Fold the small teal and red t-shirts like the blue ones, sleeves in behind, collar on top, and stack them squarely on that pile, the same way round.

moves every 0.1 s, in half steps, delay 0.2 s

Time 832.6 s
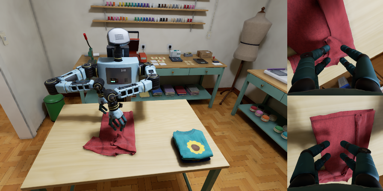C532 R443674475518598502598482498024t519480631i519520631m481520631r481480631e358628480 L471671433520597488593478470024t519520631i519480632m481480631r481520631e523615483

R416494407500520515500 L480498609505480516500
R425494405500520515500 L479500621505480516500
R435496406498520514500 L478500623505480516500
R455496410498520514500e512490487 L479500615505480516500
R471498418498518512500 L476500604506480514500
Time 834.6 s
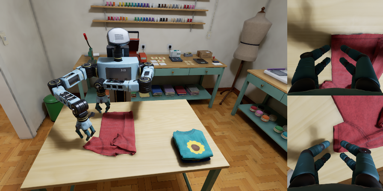C532 R422681421500600500590500457024t519480631i519520631m481520631r481480631e367627474 L433681487501600500599499513024t519520631i519480632m481480631r481520631e508622483

hold
hold
R504504501 L503504503
R506510502 L505510506
R508520502500498500500 L506520508
R510528501 L508530509
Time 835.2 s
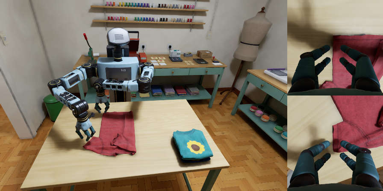C532 R422682421500600500590500457024t519480631i519520631m481520631r481480631e367627474 L432682488500600499599500513024t519520631i519480632m481480631r481520631e508622483

R510534501500496500500 L508536509
R510536501 L506538508
R507538504 L504540508
R505538504 L502538507
R503534503 L503534505
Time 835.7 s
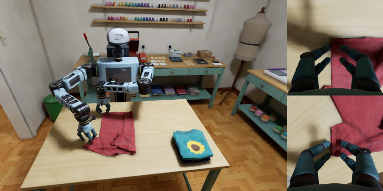C532 R424688421500600500591500458024t519480631i519520631m481520631r481480631e368630474 L433688489500600499599500513024t519520631i519480632m481480631r481520631e508625483

R501526503 L503526503
R501514503
L502506501
R501504503
Lt500499500i500502499m500502499r500499500
